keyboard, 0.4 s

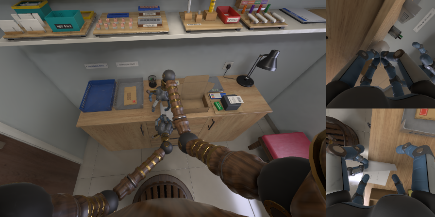R -37 804 597, -26 96 -6, 49 19 85, 124, tips 0 -73 179, 70 0 179, 0 70 179, -70 0 179. L 0 887 530, -8 25 96, -98 -19 -3, 5, tips 0 13 178, 13 -1 179, 1 -12 178, -13 1 178. Base. Head -5 55. Camera 1755, 0 82 57, 100 0 0

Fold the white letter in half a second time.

R> thumb 0 1 0 index 2 0 0 middle 0 1 0 ring -2 0 0 L> a1 f16 w2 k7 e2 j14 x5
